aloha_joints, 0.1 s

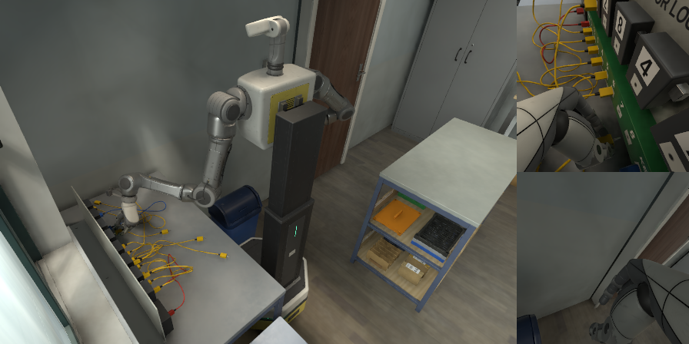R joints -7 58 -61 136 -18 -91 125, 330 -317 129, 13 11 -99, 65 -76 0, 18, tips 15 27 134, 17 75 135, 7 47 81, -11 44 71. L joints -4 12 33 91 -15 -96 164, 275 683 57, 33 50 -80, 91 7 42, 4, tips 16 -37 134, 17 -64 136, 7 -49 67, -11 -46 60. Torso joints 917. Base. Camera -824 889 1146, 58 -55 -61, -66 -75 4
[-0.070, 0.215, 0.576, 1.589, -0.259, -1.676, 2.855, 0.03, 0.016, -0.037, 0.134, 0.017, -0.064, 0.136, 0.007, -0.049, 0.067, -0.011, -0.046, 0.060, -0.125, 1.015, -1.063, 2.366, -0.317, -1.589, 2.183, 0.17, 0.015, 0.027, 0.134, 0.017, 0.075, 0.135, 0.007, 0.047, 0.081, -0.011, 0.044, 0.071, 0.917, 0.000, 0.000, 0.000]

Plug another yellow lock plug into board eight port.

[-0.063, 0.214, 0.586, 1.570, -0.270, -1.656, 2.845, 0.00, 0.021, -0.071, 0.119, 0.024, -0.031, 0.120, 0.007, -0.049, 0.067, -0.011, -0.046, 0.060, -0.126, 1.015, -1.063, 2.366, -0.317, -1.590, 2.184, 0.17, 0.015, 0.027, 0.134, 0.017, 0.075, 0.135, 0.007, 0.047, 0.081, -0.011, 0.044, 0.071, 0.917, 0.000, 0.000, 0.000]
